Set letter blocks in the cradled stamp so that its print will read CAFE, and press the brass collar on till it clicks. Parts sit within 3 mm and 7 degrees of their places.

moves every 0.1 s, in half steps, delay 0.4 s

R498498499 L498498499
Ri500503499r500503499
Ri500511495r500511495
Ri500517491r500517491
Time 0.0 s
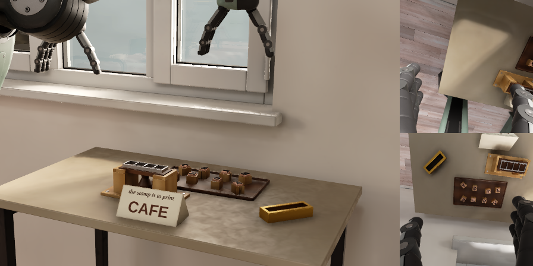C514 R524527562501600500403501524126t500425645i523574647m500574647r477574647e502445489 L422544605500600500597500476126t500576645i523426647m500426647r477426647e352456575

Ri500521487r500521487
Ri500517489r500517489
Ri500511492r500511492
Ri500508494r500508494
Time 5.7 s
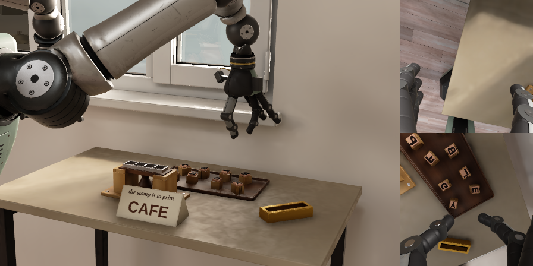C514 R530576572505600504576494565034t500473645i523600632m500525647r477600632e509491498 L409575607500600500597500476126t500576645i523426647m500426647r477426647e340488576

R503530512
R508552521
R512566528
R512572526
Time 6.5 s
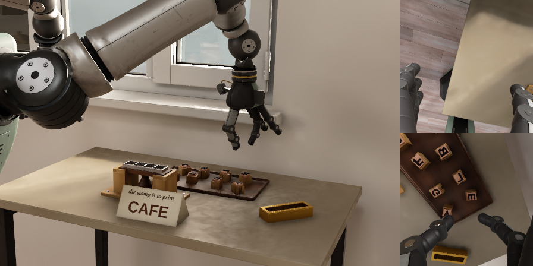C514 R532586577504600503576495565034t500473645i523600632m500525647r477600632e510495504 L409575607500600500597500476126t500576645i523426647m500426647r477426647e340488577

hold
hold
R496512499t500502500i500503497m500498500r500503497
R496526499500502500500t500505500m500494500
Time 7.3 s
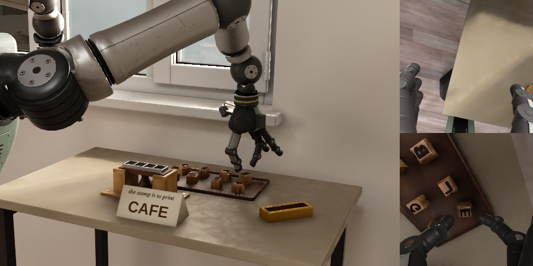C514 R534600580505600504576494565034t500473645i523600632m500525647r477600632e512501509 L409575607500600500597500476126t500576645i523426647m500426647r477426647e340488577

Rt500508497i500501499m500487495r500501499
Rt500513494i500498501m500478490r500498501
Rt500516494i500496504m500476490r500496504
R498494499i500495504r500495504
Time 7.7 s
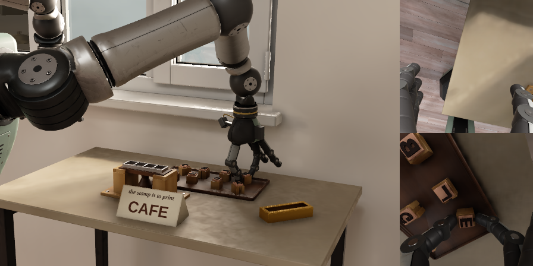C514 R533606580505600503576494564023t500478645i523599632m500519647r477599632e513504510 L409575607500600500597500476126t500576645i523426647m500426647r477426647e340488577

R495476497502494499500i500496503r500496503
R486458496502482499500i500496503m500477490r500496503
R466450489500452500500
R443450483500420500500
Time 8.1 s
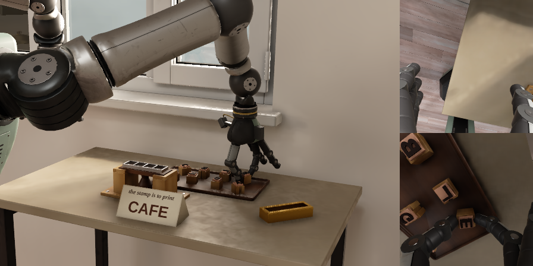C514 R533606580505600503576494564020t500480644i523595636m500517646r477595636e513504510 L409575607500600500597500476126t500576645i523426647m500426647r477426647e340488577

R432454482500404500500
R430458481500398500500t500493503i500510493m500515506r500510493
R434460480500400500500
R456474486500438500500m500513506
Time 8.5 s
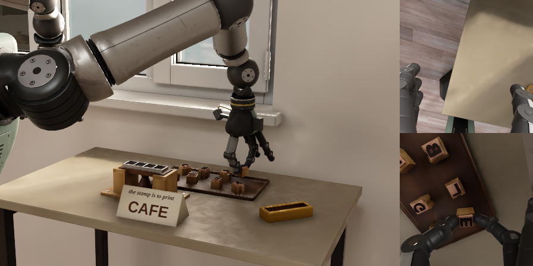C514 R530599579504600505564494577015t500481644i523590639m500514645r477590639e512500506 L409575607500600500597500476126t500576645i523426647m500426647r477426647e340488577

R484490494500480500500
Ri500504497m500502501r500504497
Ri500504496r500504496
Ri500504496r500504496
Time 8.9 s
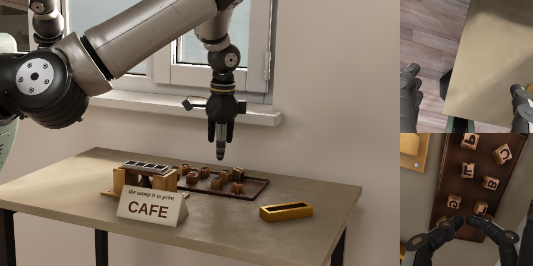C514 R516590576500600506496494600008t500485643i523595636m500511644r477595636e509492500 L409575607500600500597500476126t500576645i523426647m500426647r477426647e340488577

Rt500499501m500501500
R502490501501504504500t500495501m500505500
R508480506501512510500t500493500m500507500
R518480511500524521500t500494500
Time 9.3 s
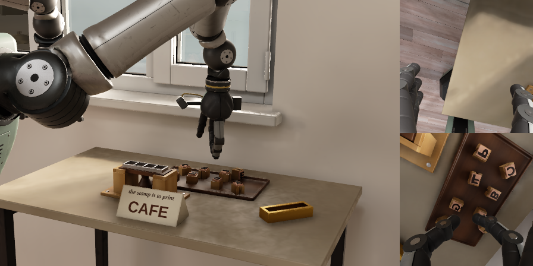C514 R514590575499600506487494599017t500482644i523599632m500516647r477599632e509491499 L409575608500600500597500476126t500576645i523426647m500426647r477426647e341488577

R528488517501536531500
R533500520506542536500
R535506519509544537500
R534514517513544538500
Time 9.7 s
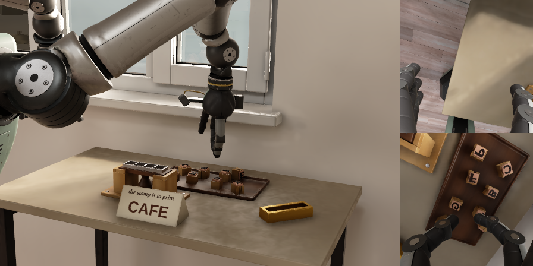C514 R515588576496600507491493599024t500479645i523602629m500520647r477602629e509491499 L409575607500600500597500476126t500576645i523426647m500426647r477426647e341488577

R534522517515546535500
R532530518518546534500
R530532518522542531500
R524530512519534524500
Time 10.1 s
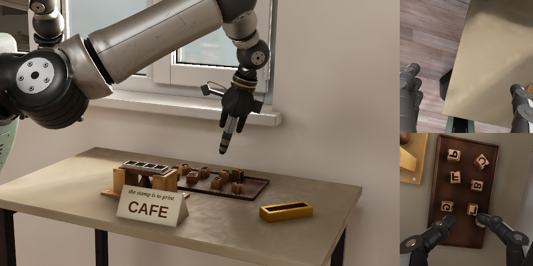C514 R521587580474595514522492597031t500475645i523602629m500523647r477602629e514499498 L409575608500600500597500476126t500576645i523426647m500426647r477426647e341488577

R517526508513524515500
R506514505509512508500
R501504502
hold
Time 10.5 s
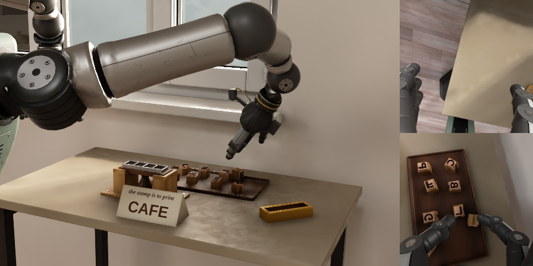C514 R528594585459583537555490583031t500475645i523602629m500523647r477602629e522515490 L409575607500600500597500476126t500576645i523426647m500426647r477426647e340488577

R498498499499500498500
hold
Rt500501500m500499500
R497510497t500504500m500495500
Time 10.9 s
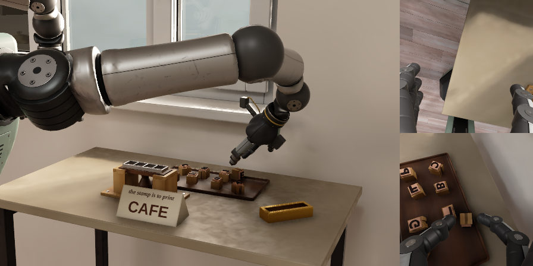C514 R531597587457577547564490576031t500475645i523602629m500523647r477602629e524522485 L409575607500600500597500476126t500576645i523426647m500426647r477426647e340488577

R499530496500502500500t500505500
R501540496t500505500m500495500
R499536498t500505500m500494500
R498522499t500503500m500498500
